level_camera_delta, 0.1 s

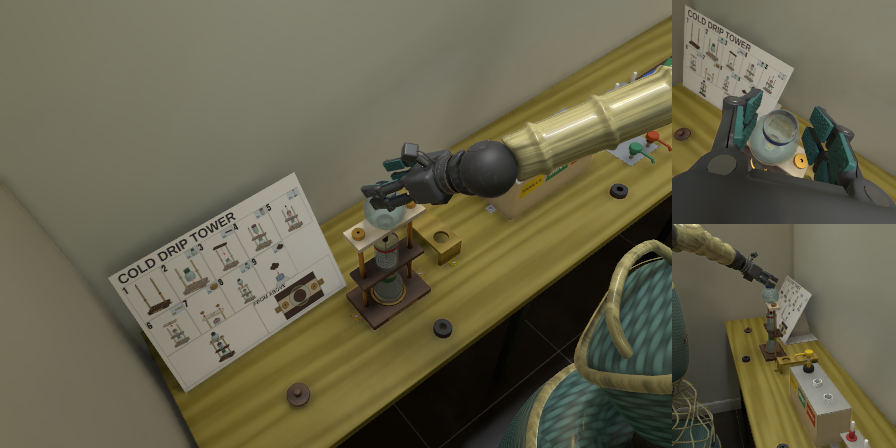R 17 730 684, -67 57 47, 58 0 82, 64. Camera 1885, -8 77 63, 99 10 0

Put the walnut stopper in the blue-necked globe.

R511488482500497500500
